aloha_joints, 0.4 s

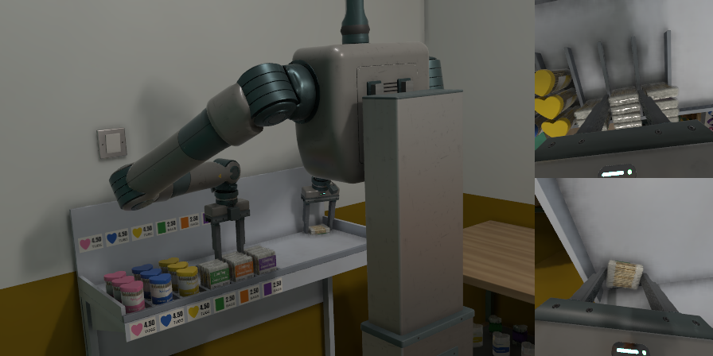R joints 81 41 -124 74 -104 42 -115, 704 -406 17, 24 -8 -97, 33 95 1, 81. L joints 57 28 -83 107 -122 89 77, 517 90 65, 3 0 -100, 0 -100 0, 66. Torso joints 923. Base. Camera -991 999 630, 80 -56 -19, -58 -81 -5
[0.994, 0.489, -1.455, 1.860, -2.133, 1.550, 1.349, 0.51, 1.408, 0.718, -2.158, 1.294, -1.808, 0.726, -2.003, 0.64, 0.923, 0.000, 0.000, 0.000]

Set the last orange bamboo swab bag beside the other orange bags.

[0.994, 0.489, -1.456, 1.858, -2.132, 1.551, 1.348, 0.56, 1.409, 0.716, -2.159, 1.293, -1.809, 0.730, -2.001, 0.60, 0.923, 0.000, 0.000, 0.000]
